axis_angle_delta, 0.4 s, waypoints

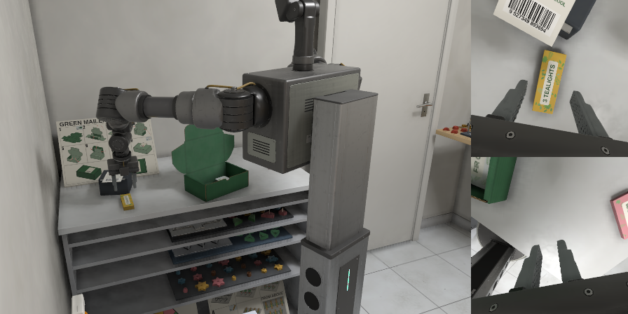R 417 -239 126, 0 0 -100, 58 -82 0, 24. L 638 347 79, 19 -7 -98, -35 -94 0, 63. Base. Camera -750 969 728, 71 -62 -34, -66 -75 -1

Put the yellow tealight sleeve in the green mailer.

right position: 0.0 0.0 0.0; rotation: -0.02 -0.38 -0.92 0.1
left position: -0.1 -0.1 -6.2; rotation: 0.01 0.02 1.00 0.5
base: 0.0 0.0 0.0
